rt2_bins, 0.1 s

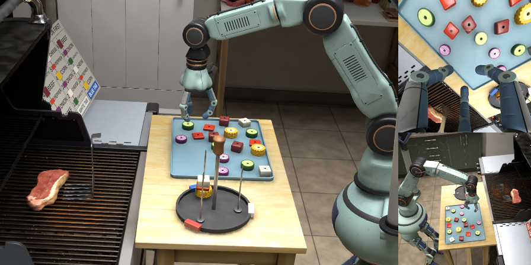R 525 60 1077, -2 2 -100, -71 70 3, 49, tips 0 -33 146, 28 16 146, -28 16 147. Base. Camera 18 1499 1832, 28 -83 -47, -94 -35 6

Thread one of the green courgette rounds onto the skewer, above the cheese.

0 136 112 121 126 126 126 167 128 128 128 128 128 128 128 128 128 128 128 128
